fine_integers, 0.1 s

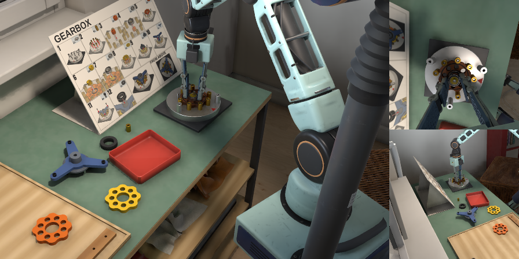R 581 -108 67, 0 0 -100, -76 -64 0, 30. Base. Camera -346 660 903, 59 -50 -63, -62 -78 4
58071,-10812,6667,-28452,13223,-8,2981,0,0,0

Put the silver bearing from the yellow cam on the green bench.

58071,-10812,7167,-28452,13223,-13,0,-12,10,0
